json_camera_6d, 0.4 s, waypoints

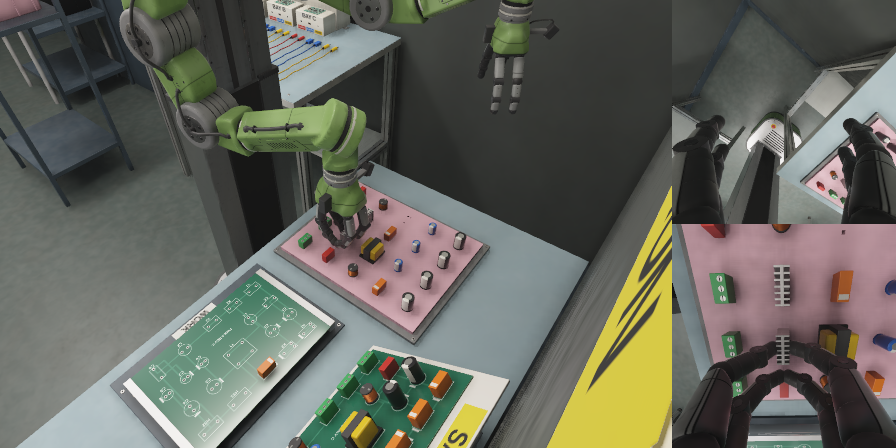R 13 24 894, 3 70 71, 77 43 -46, 7, tips 18 -12 146, 18 11 146, -18 4 145, -18 -5 145. L 345 -290 960, 3 70 71, -5 71 -70, 126, tips 18 74 147, 18 -74 147, -18 -74 147, -18 74 147. Base. Camera 682, -3 -70 -71
{"right": {"position": [0.013, 0.024, 0.894], "rotation": [0.633, -0.564, 0.530, 0.773, 0.432, -0.464], "gripper": 0.007, "thumb": [0.018, -0.012, 0.146], "index": [0.018, 0.011, 0.146], "middle": [-0.018, 0.004, 0.145], "ring": [-0.018, -0.005, 0.145]}, "left": {"position": [0.345, -0.290, 0.960], "rotation": [0.998, 0.010, -0.057, -0.047, 0.710, -0.703], "gripper": 0.126, "thumb": [0.018, 0.074, 0.147], "index": [0.018, -0.074, 0.147], "middle": [-0.018, -0.074, 0.147], "ring": [-0.018, 0.074, 0.147]}, "base": [0.000, 0.000, 0.000]}

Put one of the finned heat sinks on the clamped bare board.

{"right": {"position": [0.004, 0.008, 0.860], "rotation": [0.633, -0.564, 0.530, 0.773, 0.431, -0.465], "gripper": 0.000, "thumb": [0.018, 0.020, 0.125], "index": [0.018, -0.033, 0.112], "middle": [-0.018, -0.037, 0.111], "ring": [-0.018, 0.037, 0.111]}, "left": {"position": [0.345, -0.290, 0.960], "rotation": [0.998, 0.010, -0.057, -0.047, 0.709, -0.703], "gripper": 0.126, "thumb": [0.018, 0.074, 0.147], "index": [0.018, -0.074, 0.147], "middle": [-0.018, -0.074, 0.147], "ring": [-0.018, 0.074, 0.147]}, "base": [0.000, 0.000, 0.000]}
